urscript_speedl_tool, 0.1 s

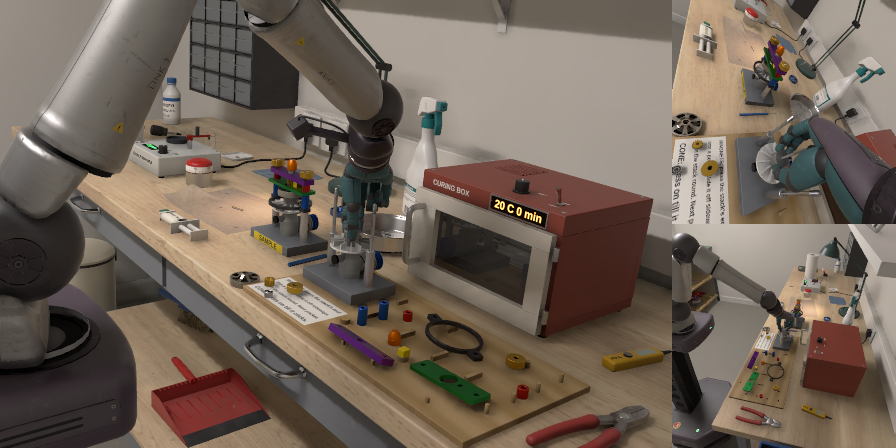R 50 348 1054, 0 100 0, 4 0 100, 16, tips 15 32 124, 24 63 125, 6 64 125, -10 40 63, -21 39 57. Base. Camera 456, 2 31 95, 100 -7 0

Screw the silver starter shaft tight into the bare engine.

speedl(in_tool([0.004, 0.003, 0.001, 0.00, 0.01, 0.64]), a=5)
rq_move(251)
set_thumb([0.000, 0.000, 0.000])
set_index([0.000, 0.000, 0.000])
set_middle([0.000, 0.000, 0.000])
set_ring([0.000, 0.000, 0.000])
set_little([-0.002, 0.002, -0.012])
set_base([0.000, 0.000, 0.00])
